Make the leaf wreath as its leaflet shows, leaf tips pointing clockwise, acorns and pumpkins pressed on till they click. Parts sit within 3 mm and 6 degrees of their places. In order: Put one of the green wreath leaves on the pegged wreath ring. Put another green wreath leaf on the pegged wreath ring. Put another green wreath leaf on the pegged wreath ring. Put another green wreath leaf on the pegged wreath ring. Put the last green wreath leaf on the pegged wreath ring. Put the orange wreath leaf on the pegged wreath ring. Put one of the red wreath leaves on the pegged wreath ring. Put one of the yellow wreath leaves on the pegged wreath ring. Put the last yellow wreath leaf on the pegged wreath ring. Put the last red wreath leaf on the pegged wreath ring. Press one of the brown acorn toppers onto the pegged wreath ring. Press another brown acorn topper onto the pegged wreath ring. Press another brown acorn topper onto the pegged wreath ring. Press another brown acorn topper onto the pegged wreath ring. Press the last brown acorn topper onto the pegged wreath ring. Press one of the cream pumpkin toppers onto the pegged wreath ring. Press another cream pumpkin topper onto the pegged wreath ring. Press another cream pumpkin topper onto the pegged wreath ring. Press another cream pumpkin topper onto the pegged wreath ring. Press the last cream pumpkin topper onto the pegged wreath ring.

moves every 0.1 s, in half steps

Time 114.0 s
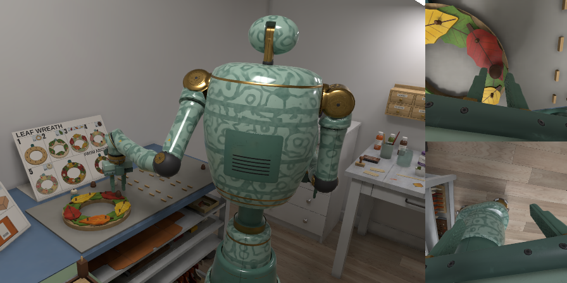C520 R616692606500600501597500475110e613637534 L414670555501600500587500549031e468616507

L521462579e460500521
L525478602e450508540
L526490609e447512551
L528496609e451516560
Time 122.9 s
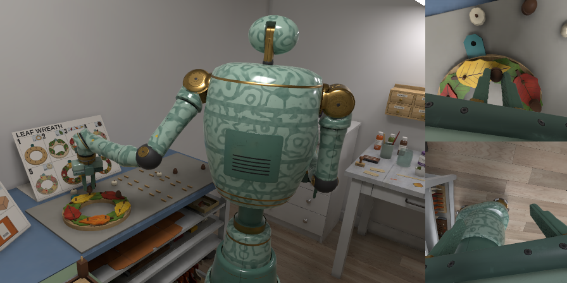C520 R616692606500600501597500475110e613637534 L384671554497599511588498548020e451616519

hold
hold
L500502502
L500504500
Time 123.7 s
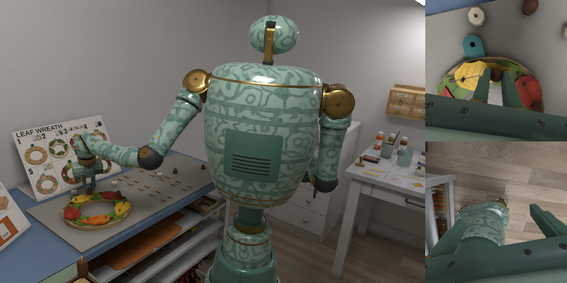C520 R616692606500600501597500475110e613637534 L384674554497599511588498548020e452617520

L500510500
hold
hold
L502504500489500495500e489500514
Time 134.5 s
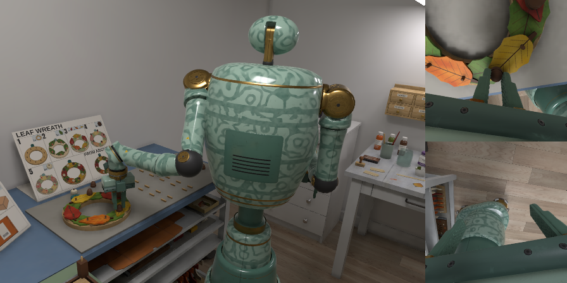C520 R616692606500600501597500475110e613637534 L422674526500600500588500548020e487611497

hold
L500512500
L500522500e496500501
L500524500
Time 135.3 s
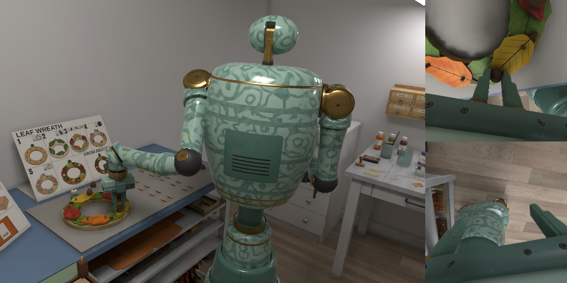C520 R616692606500600501597500475110e613637534 L422674526501600500588500548020e486609496

hold
hold
hold
L500500500
hold
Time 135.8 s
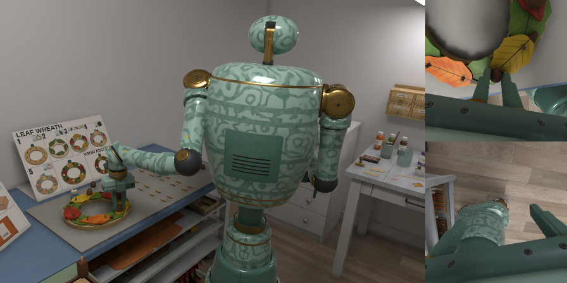C520 R616692606500600501597500475110e613637534 L422674526501600500587500548020e486609496

L500500500
L500500500500500500511
hold
hold
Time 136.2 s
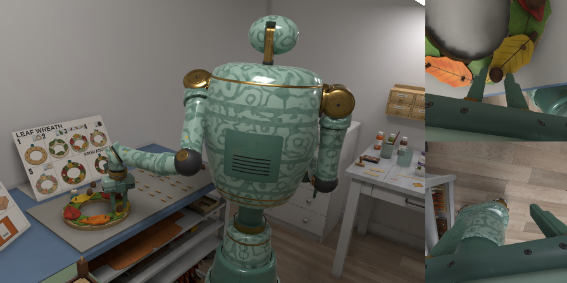C520 R616692606500600501597500475110e613637534 L422674526501600500588500548031e486609496

hold
hold
hold
L499476504
L498456516
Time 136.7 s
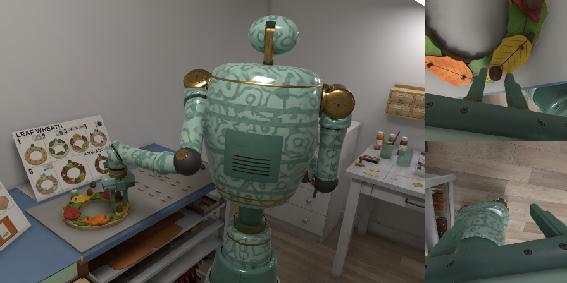C520 R616692606500600501597500475110e613637534 L422671526500600499587500548031e486609495

L491454549
L485466583e442504511
L484478605e428514526
L486488612e426518536
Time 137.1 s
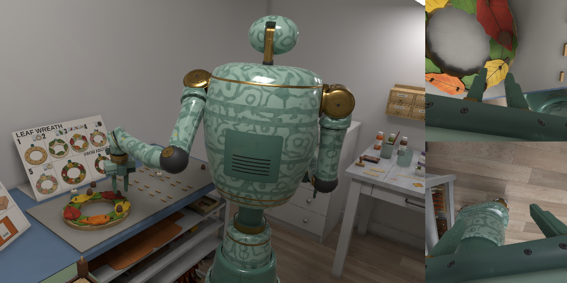C520 R616692606500600501597500475110e613637534 L419665544500600499587500548031e475608496

L490494613e426520544
L496498614e426522553
L502498613e431520556
L507498612e436520563
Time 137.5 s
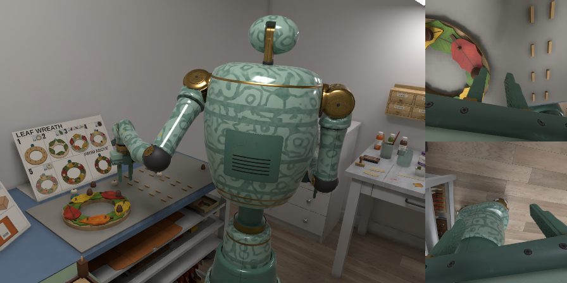C520 R616692606500600501597500475110e613637534 L418664568500600499587500548031e460612507

L513498612e441518568
L519500611e446518572
L528498609e452516573
L535498607e457514576
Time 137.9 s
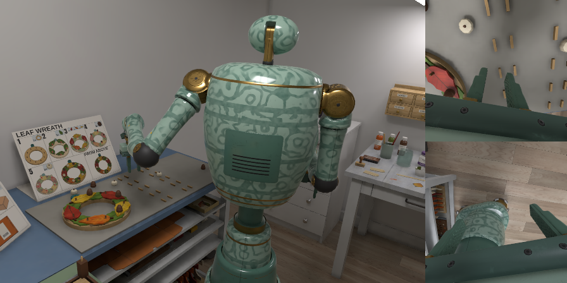C520 R616692606500600501597500475110e613637534 L423664591500600499587500548031e448616522

L543498605e465512578
L550498600e473512580
L558498596e479512579
L565498591e486512579
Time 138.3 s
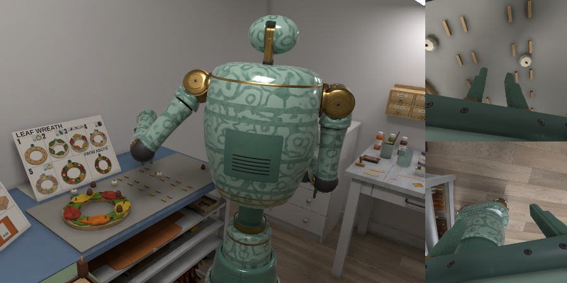C520 R616692606500600501597500475110e613637534 L434664611500600499588501548031e442618539

L573498585502500499500e494512579
L580498580e500512578
L586500573e509512576
L591500569e517512576
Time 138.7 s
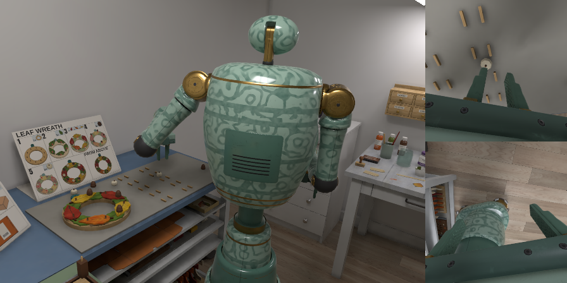C520 R616692606500600501597500475110e613637534 L450664628500600499588501548031e441620555

L596498564e526514574
L600498556e533516571
L601500550e542518567
L604502547e551518563
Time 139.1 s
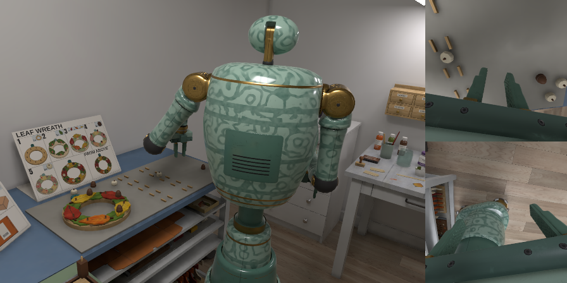C520 R616692606500600501597500475110e613637534 L471664639500600499588501548031e447623571

L607506542e560518559
L608510538e566520550
L603524532e573522540
L591538525
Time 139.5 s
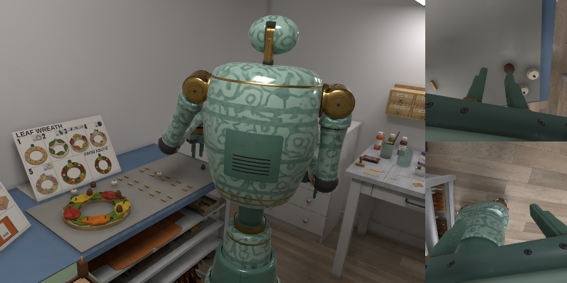C520 R616692606500600501597500475110e613637534 L492668647500600499588500548031e461627582

L562546515
L534542506
L512528501
hold
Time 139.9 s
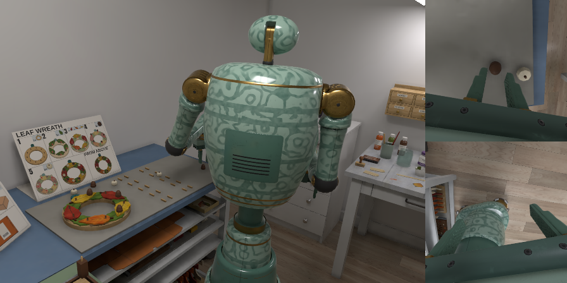C520 R616692606500600501597500475110e613637534 L499675649500600499588500548031e468629584

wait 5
L500498498
hold
hold
hold
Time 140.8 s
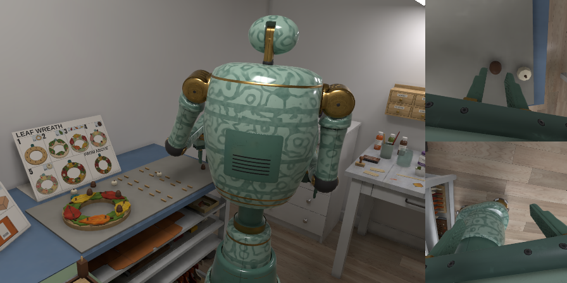C520 R616692606500600501597500475110e613637534 L499675648501600500588500548031e468629584

L498514500
L496526499
L496528499
L498520500
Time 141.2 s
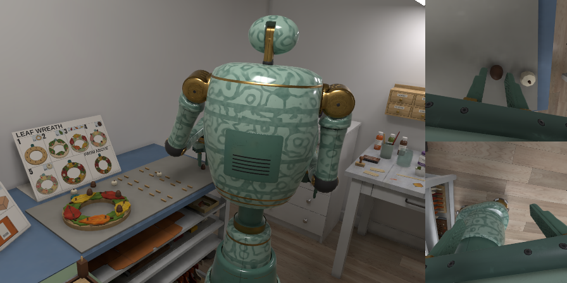C520 R616692606500600501597500475110e613637534 L498680648501600499588500548031e468629583

L500512500
hold
L500502500
L500500500
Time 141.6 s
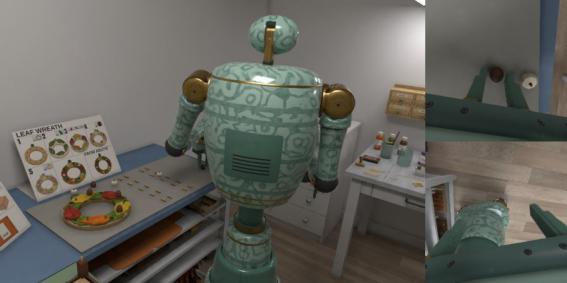C520 R616692606500600501597500475110e613637534 L498681648501600500588500548031e468629583

L500500500500500500492
L500498500
L500498500500500500492
hold
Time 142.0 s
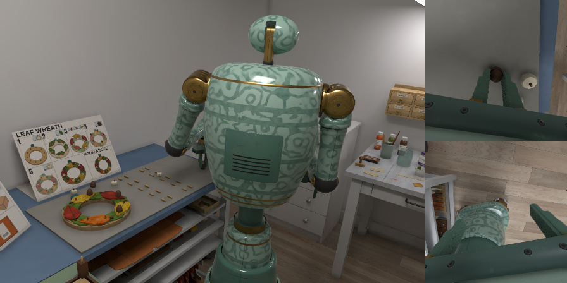C520 R616692606500600501597500475110e613637534 L498681649501600500588500548021e468629583

hold
hold
L500500500500500500492
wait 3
L499478498500500500490
L495454497
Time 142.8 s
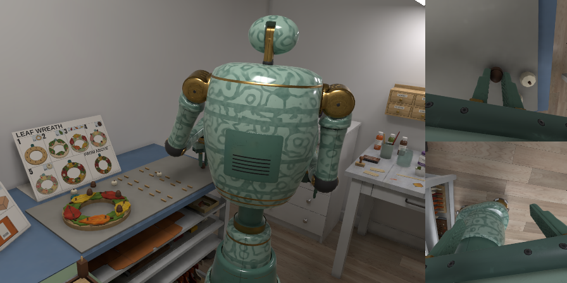C520 R616692606500600501597500475110e613637534 L498678648501600500588500548021e468629583

L478434489
L458428478
L433442464
L414464453e432484455
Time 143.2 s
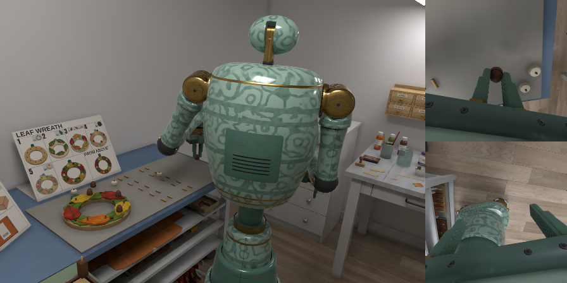C520 R616692606500600501597500475110e613637534 L488666643501600500588499548021e460627580

L406482447e434484439
L405492443e440482431
L405498439e446482424
L406500437e455482420
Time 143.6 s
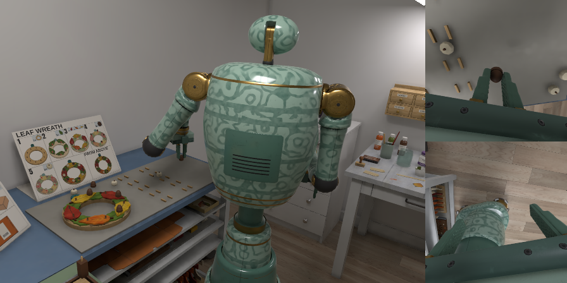C520 R616692606500600501597500475110e613637534 L468664631501600500588499548021e447624566

L409502433e466482418
L411502432e476482416
L414502429e485484414
L415500425e493484416
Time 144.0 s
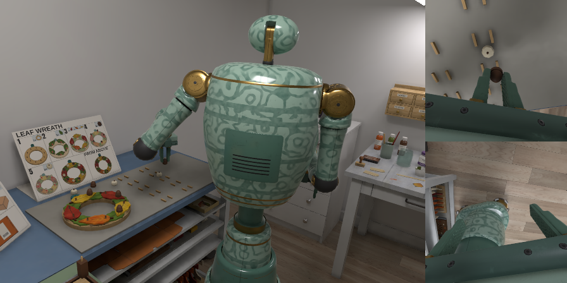C520 R616692606500600501597500475110e613637534 L450664617501600500588499548021e442621549

L418500421e501484416
L421500418e509484420
L425502415e516486422
L428502411e522486425
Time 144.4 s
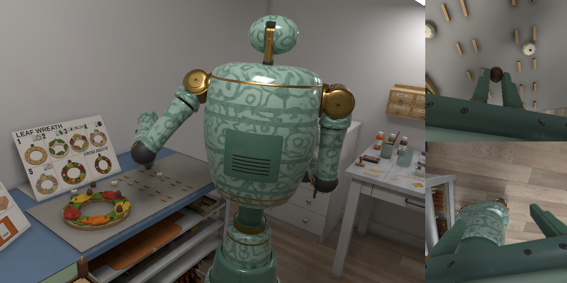C520 R616692606500600501597500475110e613637534 L434664600501600500588499548021e444618532

L431502410e525484430
L433500408e526482434
L440500406e531484439
L443500402e532484442
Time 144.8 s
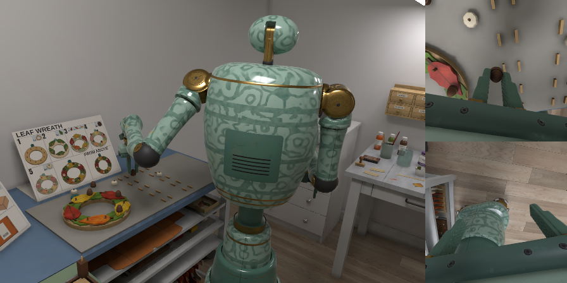C520 R616692606500600501597500475110e613637534 L421664581501600500588499548021e449614518

L447502401e533484448
L449500402e534484452
L454500399e535484457
L458500398e532484460
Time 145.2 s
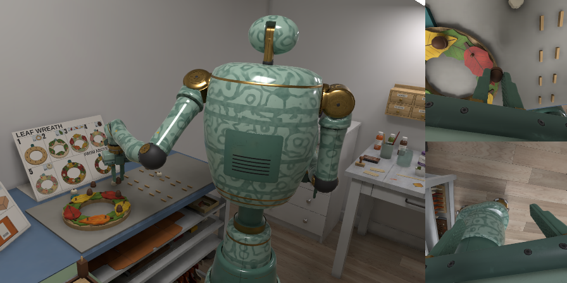C520 R616692606500600501597500475110e613637534 L410664560501600500588499548021e456611508

L463500395e531484464
L465500395e530484468
L469500394e529484472
L472500393e527484473
